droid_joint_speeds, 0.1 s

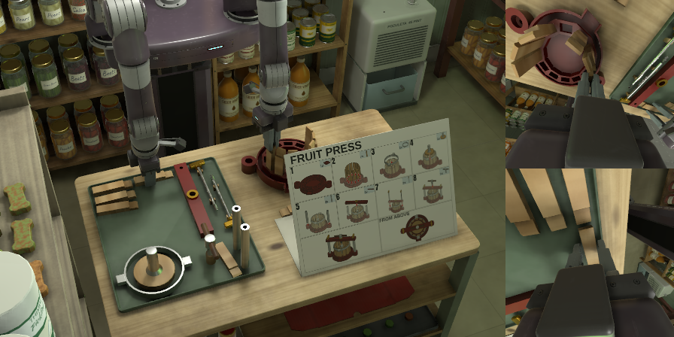R joints -1 46 32 98 1 17 89, 345 -182 906, -21 0 -98, -98 -2 21, 31. L joints -8 43 7 113 2 17 19, 424 138 999, -1 -1 -100, 23 -97 1, 7. Torso joints 859. Base. Camera 1648 -334 2173, -68 23 -69, 32 95 1

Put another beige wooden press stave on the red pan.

[-0.01, 0.02, 0.00, -0.02, -0.04, -0.02, 0.05, 0.67, 0.00, 0.04, -0.01, -0.05, 0.00, 0.03, 0.00, 1.00, -0.002, 0.000, 0.000, 0.00]
